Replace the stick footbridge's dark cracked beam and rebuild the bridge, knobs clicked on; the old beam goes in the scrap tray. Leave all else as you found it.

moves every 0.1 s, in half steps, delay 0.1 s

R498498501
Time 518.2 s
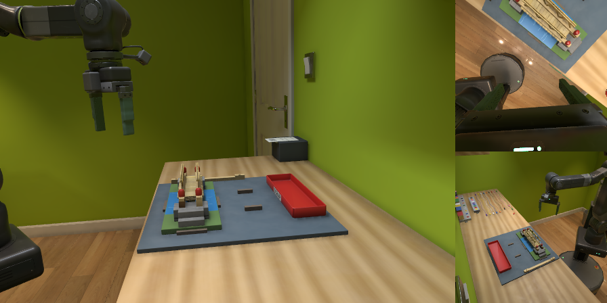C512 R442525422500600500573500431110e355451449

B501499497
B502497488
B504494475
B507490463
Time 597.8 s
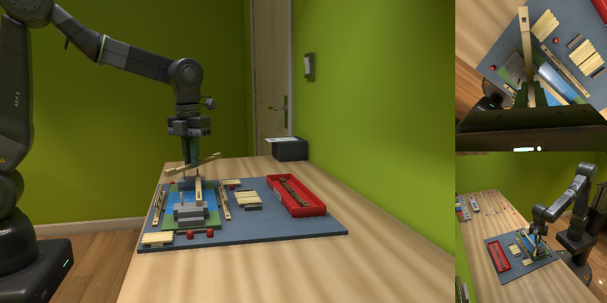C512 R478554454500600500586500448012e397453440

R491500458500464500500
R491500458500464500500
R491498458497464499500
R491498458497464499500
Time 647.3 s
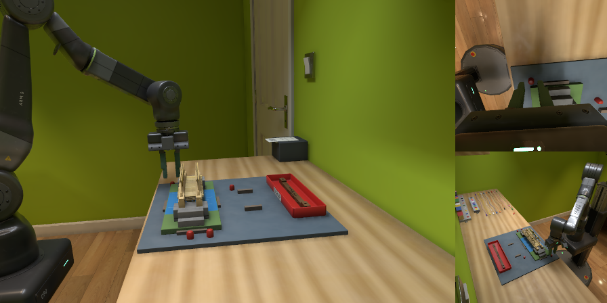C512 R461567477500600500600500510025e393454447

R500524496
R499522498
R497516499
R498510501
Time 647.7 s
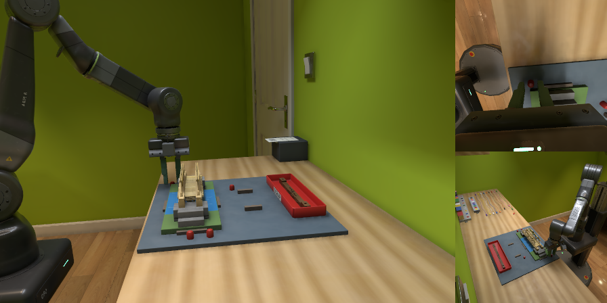C512 R461572477500600500600500510025e395454449

hold
R499502498
R499500498500500500475
hold
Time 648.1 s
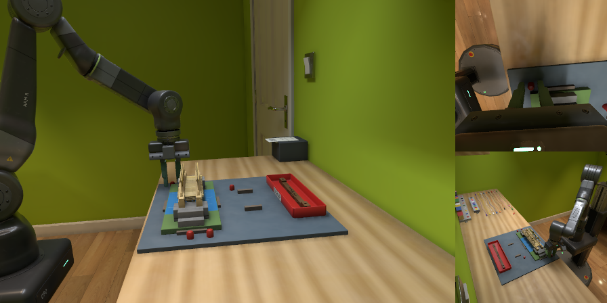C512 R461573477500600500600500510025e396455449

hold
hold
hold
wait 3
R499480498
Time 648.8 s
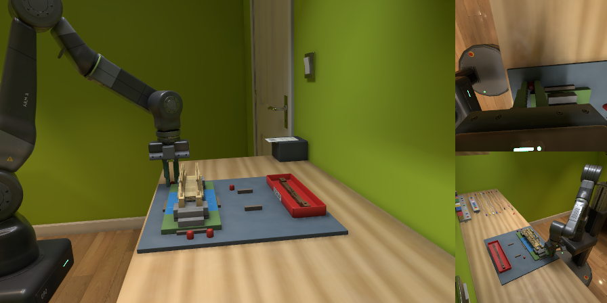C512 R461573477500600499600500510013e396455450

R500456496
R507428486
R516414472
R534432447
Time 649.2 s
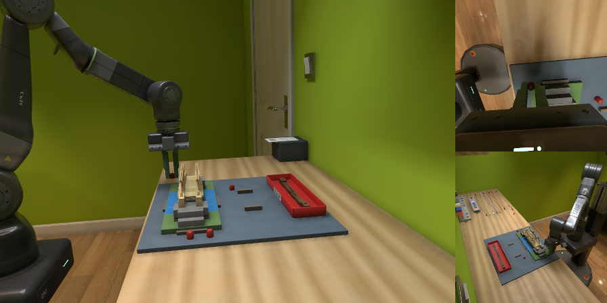C512 R462562475500600500600500510013e390452444

R546464429
R543490437
R530502457
R513504479
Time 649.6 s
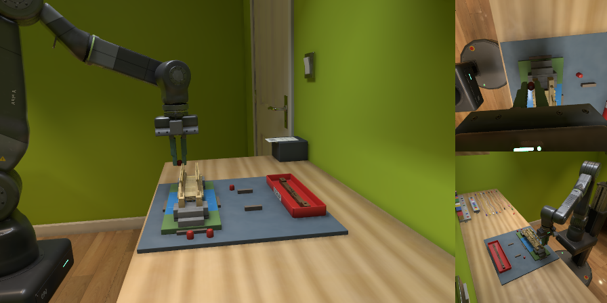C512 R471555462500600500600500510013e393452441

hold
hold
hold
hold
